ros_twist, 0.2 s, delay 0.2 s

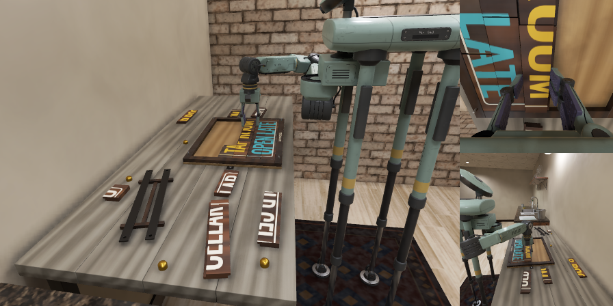R 497 -121 41, 0 0 -100, 100 0 0, 48. Base. Camera 334 1127 479, 19 -89 -42, -98 -19 -4

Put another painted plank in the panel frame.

twist: {linear: {x: 0.000, y: 0.000, z: 0.000}, angular: {x: 0.00, y: 0.00, z: 0.00}}
gripper: {position: 0.064}
cmd_vel: {linear: {x: 0.000, y: 0.000}, angular: {z: 0.00}}
